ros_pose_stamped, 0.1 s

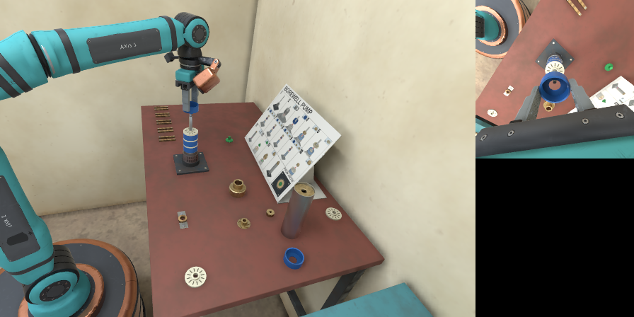R 472 334 251, 0 0 -100, 33 94 0, 51. Camera 559 -475 624, 9 81 -58, 99 -4 11
pose: {position: {x: 0.4717, y: 0.3339, z: 0.2510}, orientation: {x: 0.169, y: 0.986, z: -0.001, w: 0.001}}
gripper: {position: 0.0509}

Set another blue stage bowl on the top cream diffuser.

pose: {position: {x: 0.4710, y: 0.3335, z: 0.2108}, orientation: {x: 0.169, y: 0.986, z: -0.001, w: 0.001}}
gripper: {position: 0.0461}
